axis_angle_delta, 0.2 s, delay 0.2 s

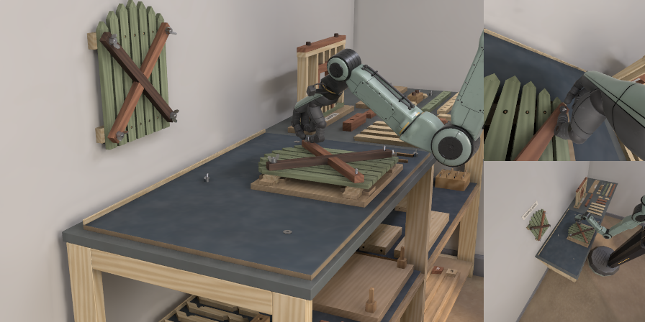R 610 -87 73, 0 0 -100, 84 -54 0, 12, tips 22 34 129, 23 79 131, 8 52 89, -14 48 79. Base. Camera -33 1626 580, 43 -86 -29, -90 -44 -2

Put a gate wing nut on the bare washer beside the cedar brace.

position: 2.2 2.9 1.7; rotation: 0.02 -0.05 1.00 1.7; gripper: 1.2; thumb: 0.0 0.0 0.0; index: 0.0 0.0 0.0; middle: 0.0 0.0 0.0; ring: 0.0 0.0 0.0
base: 0.0 0.0 0.0
